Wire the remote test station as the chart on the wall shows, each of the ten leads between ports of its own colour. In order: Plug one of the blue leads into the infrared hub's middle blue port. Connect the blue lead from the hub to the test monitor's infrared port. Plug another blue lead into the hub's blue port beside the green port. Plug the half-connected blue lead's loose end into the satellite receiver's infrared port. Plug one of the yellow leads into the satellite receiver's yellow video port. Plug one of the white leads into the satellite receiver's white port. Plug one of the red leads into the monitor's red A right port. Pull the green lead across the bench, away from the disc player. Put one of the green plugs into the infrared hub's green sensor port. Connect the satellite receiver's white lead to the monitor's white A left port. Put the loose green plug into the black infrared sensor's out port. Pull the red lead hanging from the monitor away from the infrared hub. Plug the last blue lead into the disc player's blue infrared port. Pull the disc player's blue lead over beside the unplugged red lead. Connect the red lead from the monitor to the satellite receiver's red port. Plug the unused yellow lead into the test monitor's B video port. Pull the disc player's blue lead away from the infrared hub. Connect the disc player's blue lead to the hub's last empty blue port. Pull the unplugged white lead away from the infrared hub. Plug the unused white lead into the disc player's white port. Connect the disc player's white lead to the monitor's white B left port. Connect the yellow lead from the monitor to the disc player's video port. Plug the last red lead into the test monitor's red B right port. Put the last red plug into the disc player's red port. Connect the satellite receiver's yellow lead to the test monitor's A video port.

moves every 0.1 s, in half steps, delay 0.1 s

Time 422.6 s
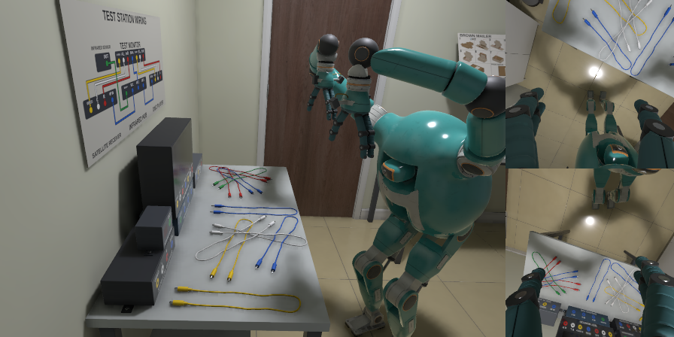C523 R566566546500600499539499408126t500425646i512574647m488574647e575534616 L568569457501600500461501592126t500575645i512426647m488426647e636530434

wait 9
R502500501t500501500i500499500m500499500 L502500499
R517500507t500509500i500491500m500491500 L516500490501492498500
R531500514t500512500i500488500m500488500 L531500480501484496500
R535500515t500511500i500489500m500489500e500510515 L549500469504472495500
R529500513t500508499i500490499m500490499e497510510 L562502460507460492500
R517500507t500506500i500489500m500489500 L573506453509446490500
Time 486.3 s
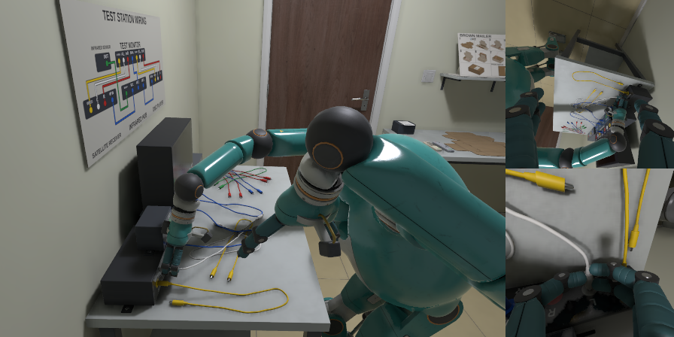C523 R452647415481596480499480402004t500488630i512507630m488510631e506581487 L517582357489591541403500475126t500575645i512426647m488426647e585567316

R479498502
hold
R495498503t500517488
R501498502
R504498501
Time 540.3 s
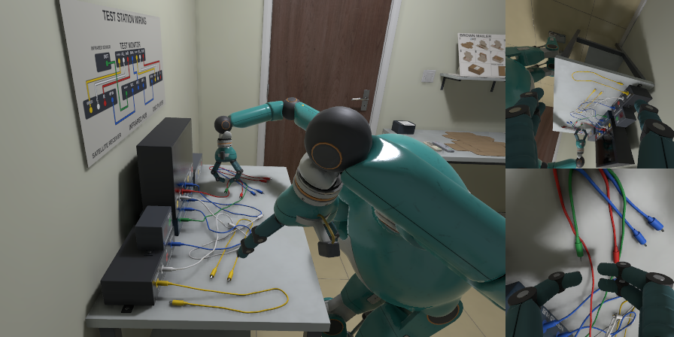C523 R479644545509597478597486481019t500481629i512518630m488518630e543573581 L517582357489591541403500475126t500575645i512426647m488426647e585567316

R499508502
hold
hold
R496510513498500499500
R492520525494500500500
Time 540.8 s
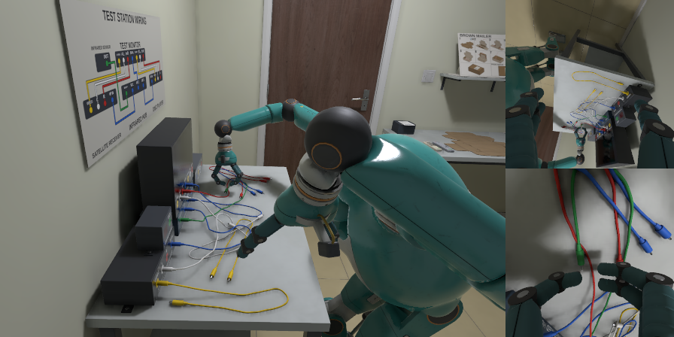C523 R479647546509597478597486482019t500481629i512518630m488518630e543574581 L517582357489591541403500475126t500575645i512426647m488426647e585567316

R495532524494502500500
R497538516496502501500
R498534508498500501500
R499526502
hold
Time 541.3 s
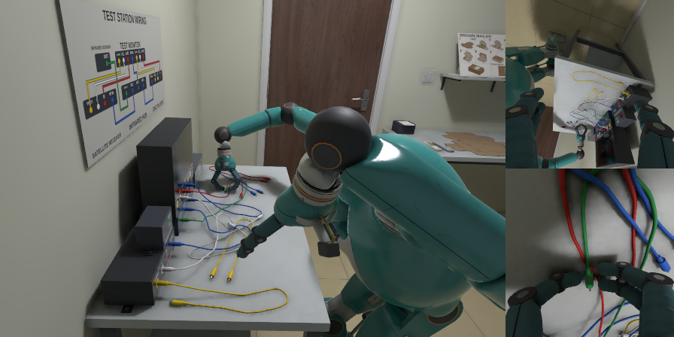C523 R477655550509596474597486482018t500483628i512518630m488518630e542578581 L517582357489591541403500475126t500575645i512426647m488426647e585567316

R502508501
R502508501t500498502
hold
Rt500501502i500496500m500496500
Rt500502502
Ri500496501m500495501
Rt500502502i500496501m500495501
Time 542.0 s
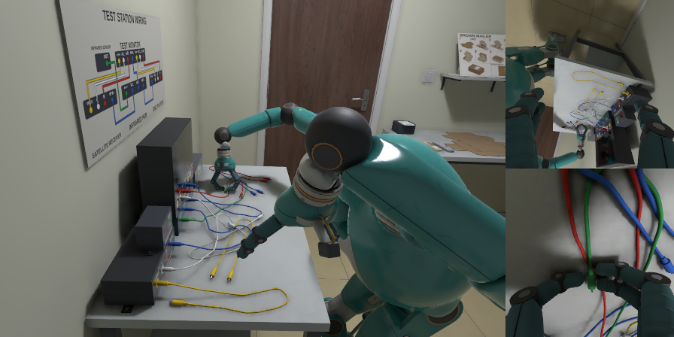C523 R477655550508596474597487481013t500485628i512515630m488515630e542578581 L517582357489591541403500475126t500575645i512426647m488426647e585567316

Rt500502501i500496500m500495500
Rt500502501i500495500m500494499
Rt500498501m500494499
Ri500496501m500500499
Ri500496501m500501500
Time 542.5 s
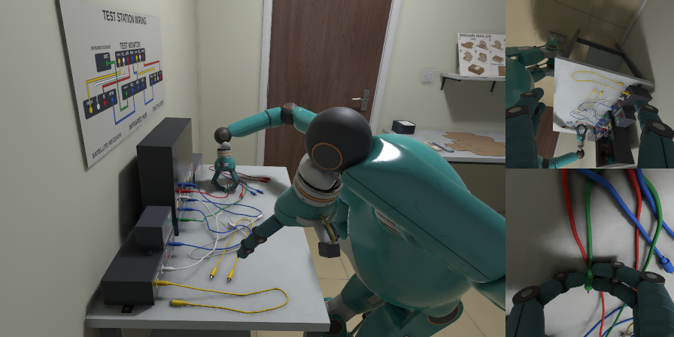C523 R477655550508596474597487481007t500486628i512510630m488509631e542578581 L517582357489591541403500475126t500575645i512426647m488426647e585567316

Ri500496501
Rt500504499i500498499m500495498
Rt500508496i500495497m500491496
R500506500t500512494i500491495m500488494
R502496501
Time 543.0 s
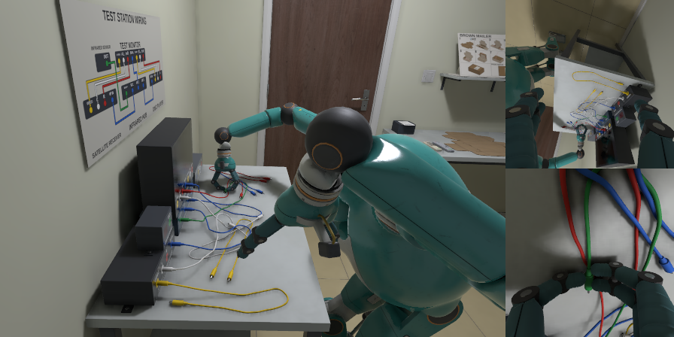C523 R477655550508596474597487481005t500487628i512509629m488509630e542578581 L517582357489591541403500475126t500575645i512426647m488426647e585567316

R502484501
R500472500i500493496
R500466500t500509495i500494497m500491495
R500476500
hold
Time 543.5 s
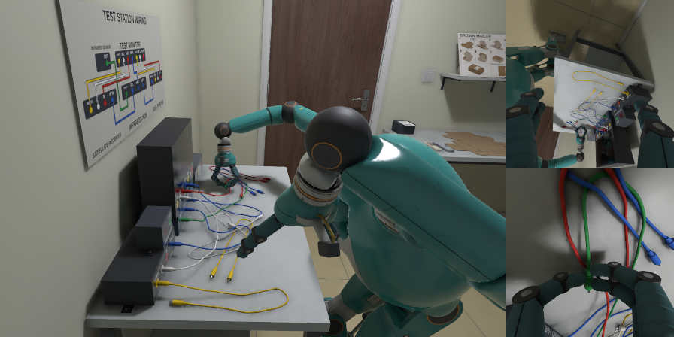C523 R478649550509596474597486482004t500487629i512508630m488509631e543576581 L517582357489591541403500475126t500575645i512426647m488426647e585567316

hold
hold
hold
R500512500
R500524500e494504498
R500526500e494504498
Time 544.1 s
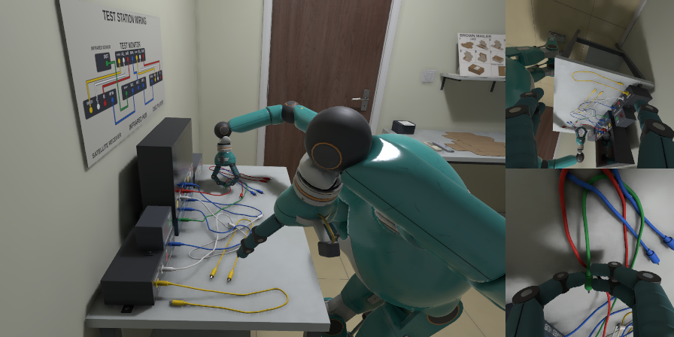C523 R478650550509596474597486482004t500487629i512508630m488509631e543576581 L517582357489591541403500475126t500575645i512426647m488426647e585567316

R498522499e496504499
R500514500
hold
hold
hold
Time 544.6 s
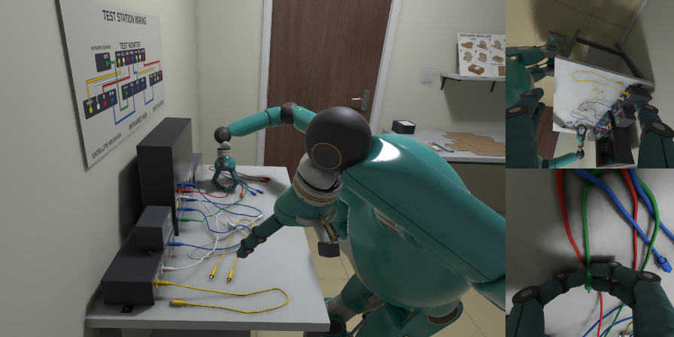C523 R477655550509596474597486482004t500487629i512508630m488509631e542577581 L517582357489591541403500475126t500575645i512426647m488426647e585567316

Rt500509495
Rt500505497i500499499m500496497
Rt500497499i500507500m500505499
Rt500491502i500512501m500511500
Rt500490502i500513501m500512500
Rt500493501i500508501
Rt500496501m500504500
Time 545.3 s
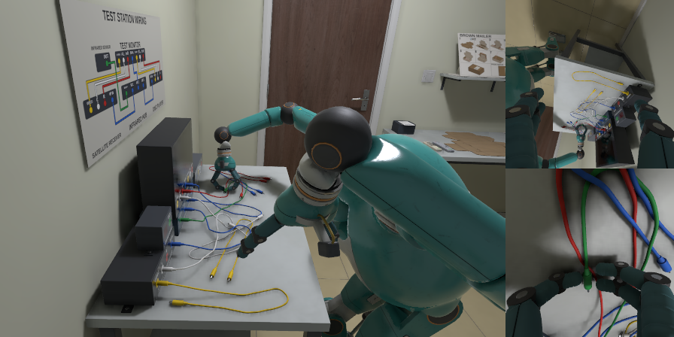C523 R478655550509596474597486482020t500480630i512518630m488517631e542577581 L517582357489591541403500475126t500575645i512426647m488426647e585567316

R500502500
hold
Rt500499500
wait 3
R500496500
R500492500
R498492499
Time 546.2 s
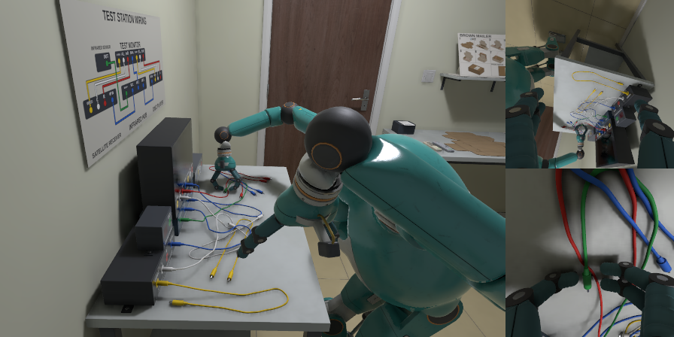C523 R478655550509596474597486482027t500477629i512521631m488521631e542577581 L517582357489591541403500475126t500575645i512426647m488426647e585567316

Rt500501500
hold
hold
R499498502507500504500t500501500i500499500m500499500
R501498504515500507500t500505498i500496498m500496498
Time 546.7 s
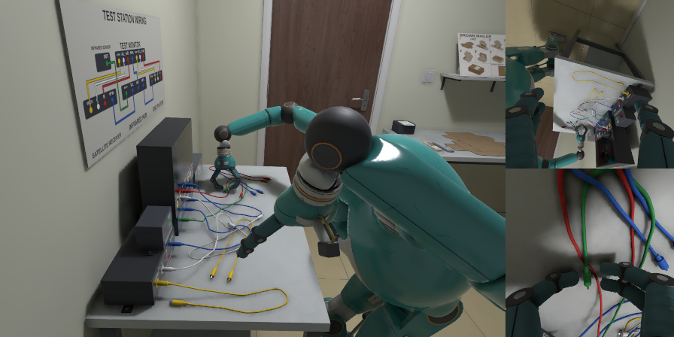C523 R477654550509596475597487481026t500478629i512521631m488521631e542577581 L517582357489591541403500475126t500575645i512426647m488426647e585567316

R500498506523498507500t500501500i500499500m500499500
R498500508529498509500t500505498i500495498m500496498
R498502508522500509500t500501501i500499501m500499501
R498504506513500506500t500502499i500498499m500498499
R488504505506500502500t500499501i500500501m500500501
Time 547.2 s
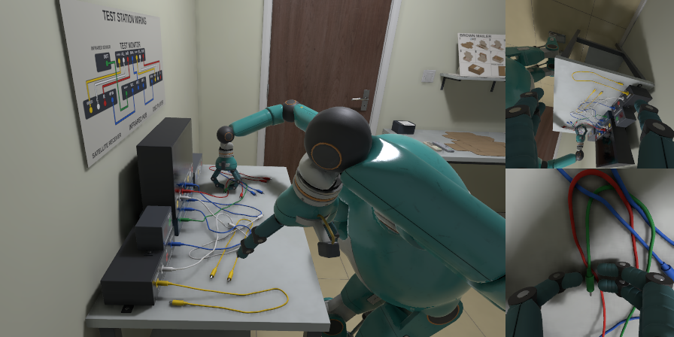C523 R477654553501600495598498480018t500482628i512517630m488518630e543574581 L517582357489591541403500475126t500575645i512426647m488426647e585567316

R475502505t500502500i500498500m500498500
R469500505t500499501i500500501m500500501
R469500505
R471500506
R475498505i500501500
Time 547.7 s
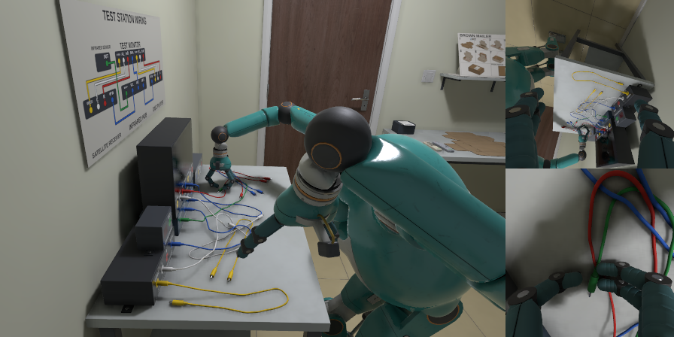C523 R470654554501600496598498481018t500482629i512517630m488517630e539576579 L517582357489591541403500475126t500575645i512426647m488426647e585567316

R488486498
R500472494498502499500e500482500
R502470486487512494500
R499476481476520491500
R498484480476518491500
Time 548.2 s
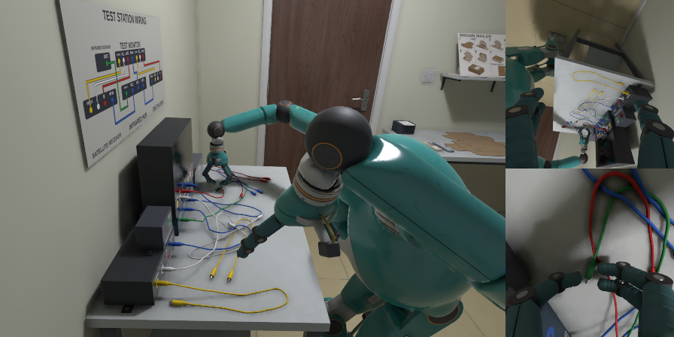C523 R468648552504599489597494475019t500481629i512518630m488517630e537575577 L517582357489591541403500475126t500575645i512426647m488426647e585567316

R497488482481514492500
R499494489491508495500
hold
hold
hold
R498508506499508502500
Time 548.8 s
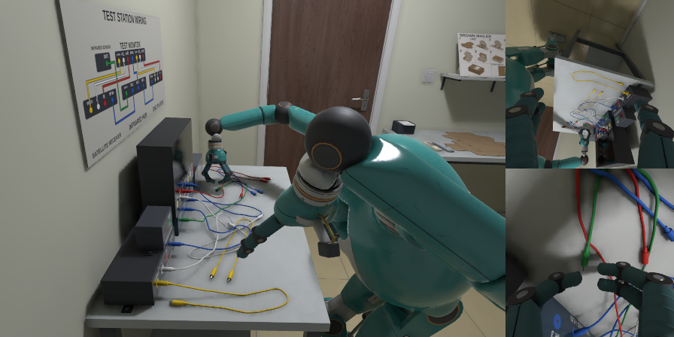C523 R468646549507597478594486468019t500481629i512518630m488517630e536576576 L517582357489591541403500475126t500575645i512426647m488426647e585567316

R498518512498516501500
R498526512498524501500
R500532506498528501500
R501530502498524501500
R501524502500516500500
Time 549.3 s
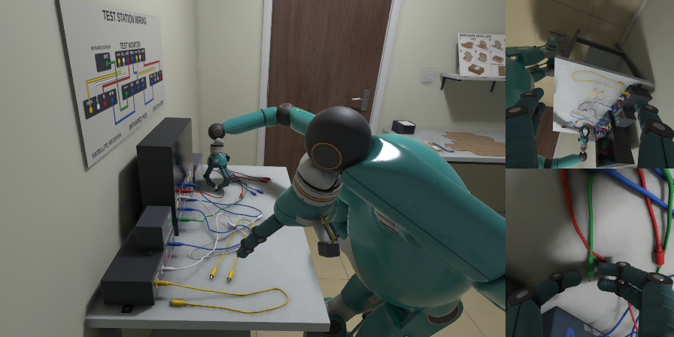C523 R467653551501597475586486451019t500481629i512518630m488517630e538578578 L517582357489591541403500475126t500575645i512426647m488426647e585567316

R507512506500508500500
R512504508
R510506507
R505510504
R503510503
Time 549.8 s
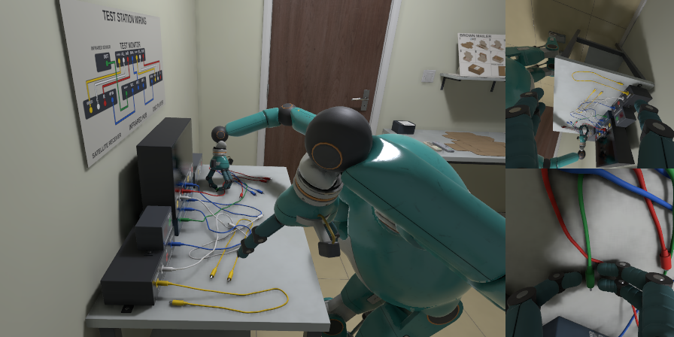C523 R469655552499597474583486446018t500482629i512517630m488517630e540578580 L517582357489591541403500475126t500575645i512426647m488426647e585567316

Rt500500501i500500501
hold
R503510503
Rt500503501i500497501m500496500
Rt500504501i500496501m500495500
Rt500504501m500495500
Rt500503501i500501501m500495500
Rt500503500m500495500
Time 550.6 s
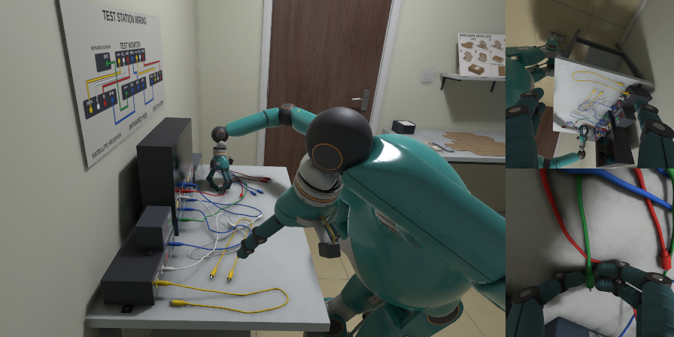C523 R469655552499597475583486446012t500485629i512517630m488513630e540578580 L517582357489591541403500475126t500575645i512426647m488426647e585567316

Rt500503500m500495500
Rt500500499i500498500m500498499
Rt500505496i500493498m500495496
Rt500510493i500490496m500491494
Ri500489496m500490494
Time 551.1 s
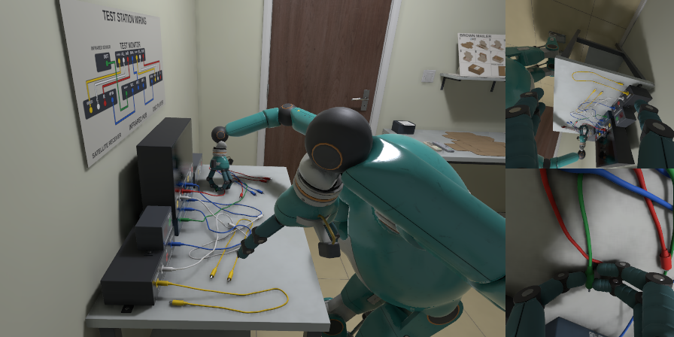C523 R469655552500597474583486446009t500487628i512517629m488510630e540578580 L517582357489591541403500475126t500575645i512426647m488426647e585567316

R498506506t500510494i500491497
R499496504
R499484504i500493498m500489494
R499472502t500509495i500494499m500490495
R501466498t500507496i500496499m500491496
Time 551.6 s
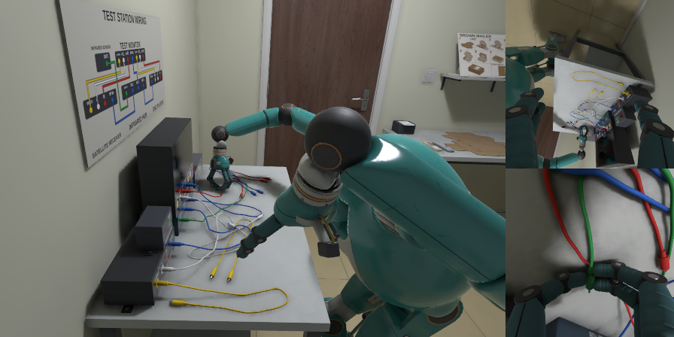C523 R469654553500597475583486446005t500489628i512512628m488511630e541578580 L517582357489591541403500475126t500575645i512426647m488426647e585567316

R501478498
R498492499t500508496m500491496
hold
hold
R500480492500502500500
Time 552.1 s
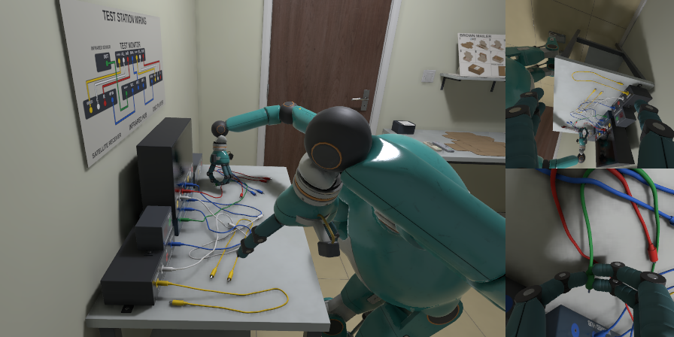C523 R469649552500597475583486446005t500489629i512511629m488510631e541576580 L517582357489591541403500475126t500575645i512426647m488426647e585567316

R500456479500506500500e507476498
R498438464502510501500
R499428448502514501500
R499422433500518500500
R497420420499522502500
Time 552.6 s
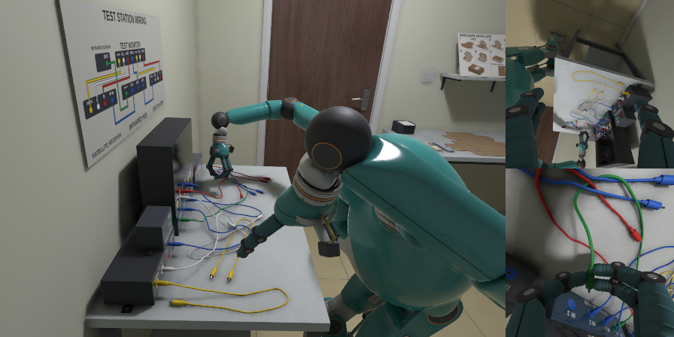C523 R469637545497597475579487440005t500489629i512511629m488510631e542571580 L517582357489591541403500475126t500575645i512426647m488426647e585567316

R495436405502524501500
R495454392502526501500e469476472
R497474386502528501500
R496490382502530501500
R496500382502530501500
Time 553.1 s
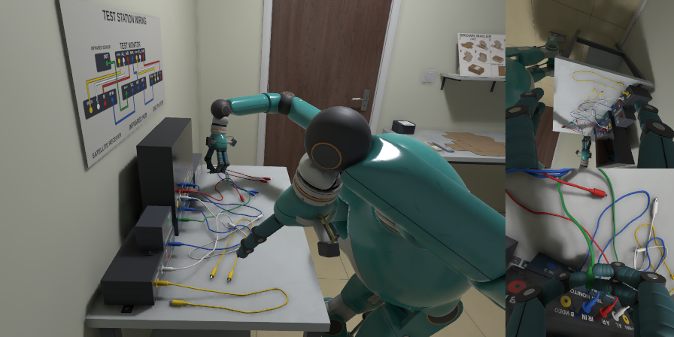C523 R468621518491597478563489423005t500489629i512511629m488510631e535565573 L517582357489591541403500475126t500575645i512426647m488426647e585567316

R496500382501530502500e445486440
R496500382501530502500e444480429
R496498382501530502500
R495500379501530502500
R496504382502528501500
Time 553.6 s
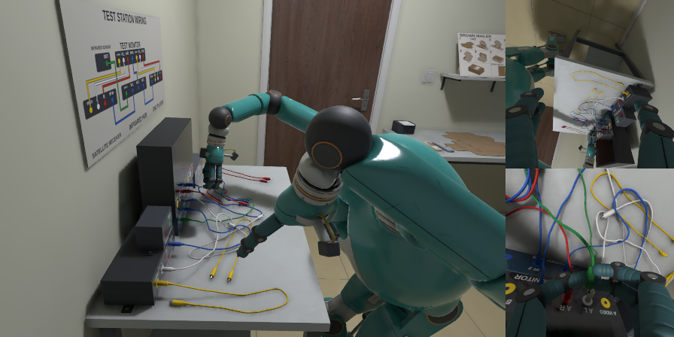C523 R467621484484597484539491408005t500489629i512511629m488510631e519562555 L517581357489591541403500475126t500575645i512426647m488426647e585567316

R496508382502526501500e455492394
R495514384502524501500e463494393
R495520392499520502500e470506399
R490524407499516502500t500510494i500494498m500489495e476514405
R476524434500512500500t500508495i500495498m500490495e484516422
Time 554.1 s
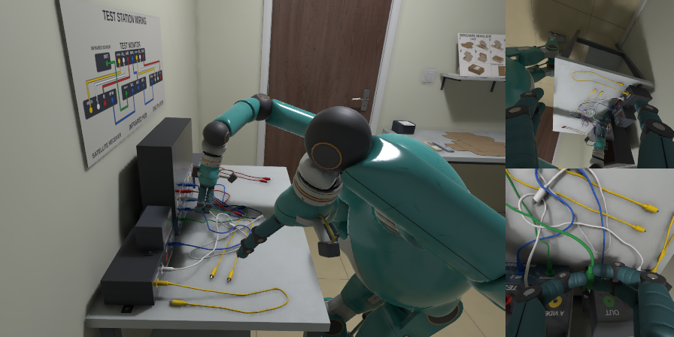C523 R465624452480598489516493402005t500489629i512511629m488510631e507561527 L517582357489591541403500475126t500575645i512426647m488426647e585567316

R462516459500508500500t500509495
R462508482
R470504497499500502500
R483500501
hold
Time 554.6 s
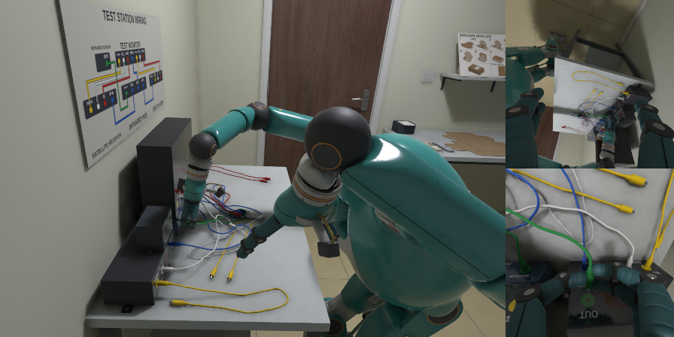C523 R457628442480598491510493401004t500489630i512511629m488510631e505565513 L517582357489591541403500475126t500575645i512426647m488426647e585567316

hold
Rm500490495
hold
R498500499t500510493i500494497m500489494
R496500501t500511493i500493497m500488494
R491502502501500498500
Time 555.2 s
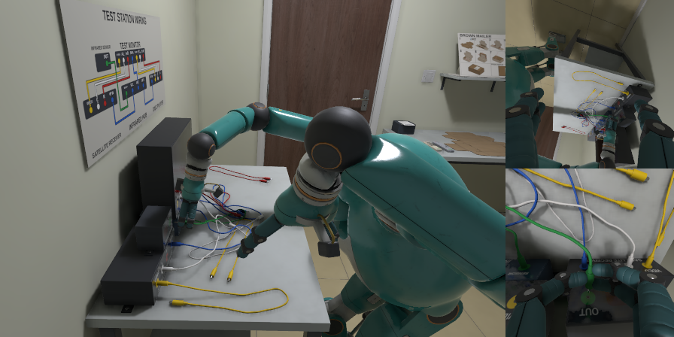C523 R456628442479597491510493401004t500489630i512511629m488510632e505565512 L517582357489591541403500475126t500575645i512426647m488426647e586567316

R489500501
R489500501m500488493
R492500500t500512492i500493496
R492500500
R490498499
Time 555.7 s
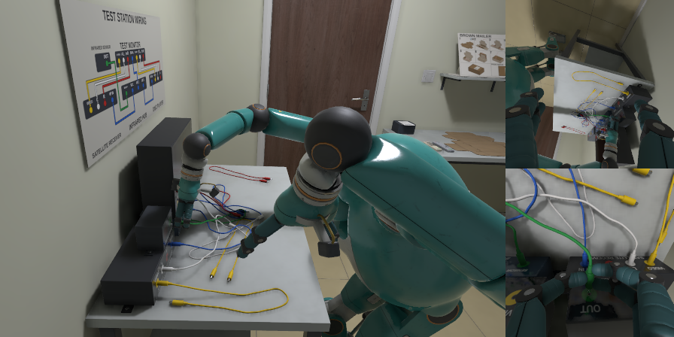C523 R454628442480598491510493401004t500489630i512511630m488510632e505566511 L517582357489591541403500475126t500575645i512426647m488426647e586567316

R490500499
R487500500
R483498501i500492496m500487493
R477498501t500514491i500491495m500486492
R477498501t500515489i500490494m500485491
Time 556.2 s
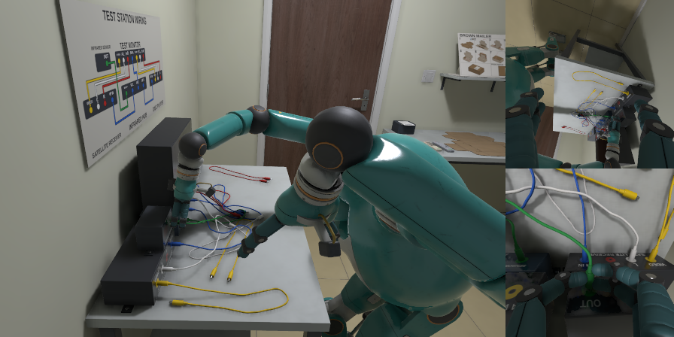C523 R451628442481598491510493401004t500489630i512511630m488510632e504567509 L517582357489591541403500475126t500575645i512426647m488426647e586567316

R479498502t500516489i500489494m500484491
R483498501
R493498502
R501500502499502502500
hold
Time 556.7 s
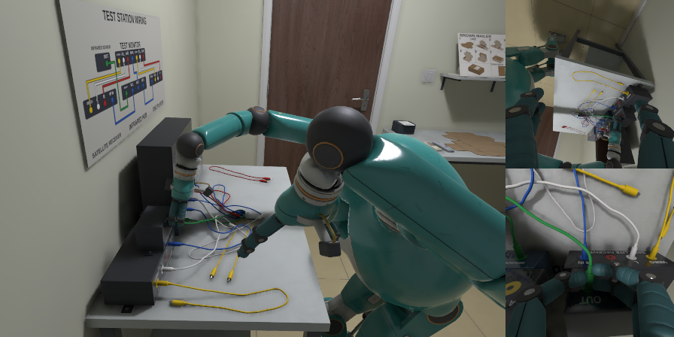C523 R450628442480598491510493401004t500489630i512511630m488510632e504568508 L517582357489591541403500475126t500575645i512426647m488426647e586567316

R502500501
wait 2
Rt500514489i500490494m500486491
Rt500506495i500497498m500494495
Rt500496499i500504500m500504498
Rt500493500i500507501m500508499
Rt500492500i500508501m500508499
Ri500505501
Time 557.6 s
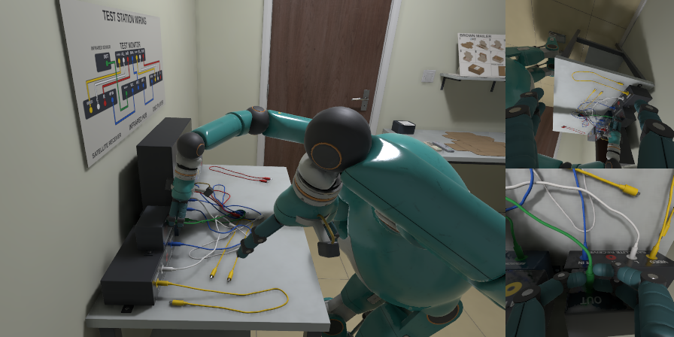C523 R450628442480598491510493401010t500486629i512513630m488513630e504568509 L517582357489591541403500475126t500575645i512426647m488426647e586567316

Rt500498500i500502500m500502500
hold
R504490501
R514474502
R530466511500492500500e506470527 Le500502500
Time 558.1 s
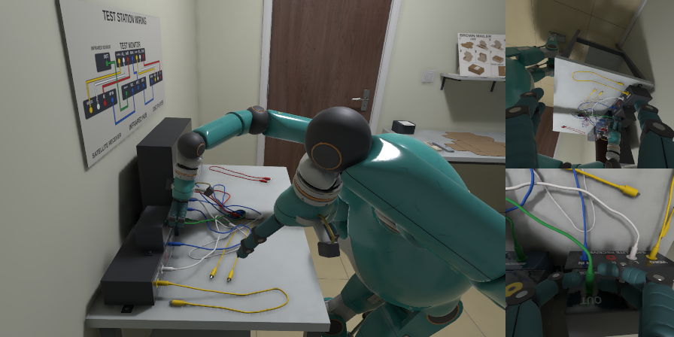C523 R450627442480598491510493401020t500481629i512518630m488518631e504567509 L517582357489591541403500475126t500575645i512426647m488426647e586567316

R547470525501480498500e510468551
R551484545499462496500
R546504570499442496500
R539520587502428494500
R535518586502420494500e518520591
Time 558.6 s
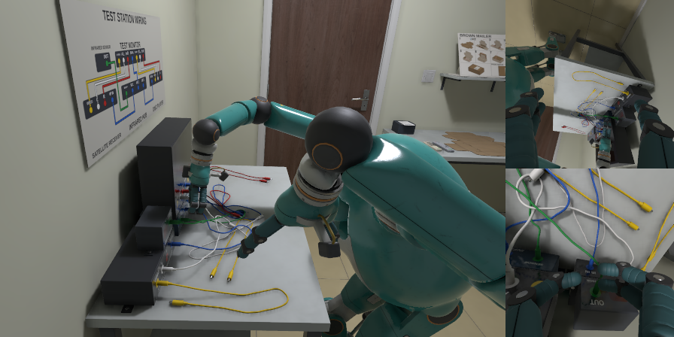C523 R462622452484598486537493407020t500481630i512518630m488518631e507563526 L517582357489591541403500475126t500575645i512426647m488426647e586567316

R532516581502418494500e522516578
R531514576502416494500
R530512574504416495500
R530512574503416497500
R530514574503416497500e522510544
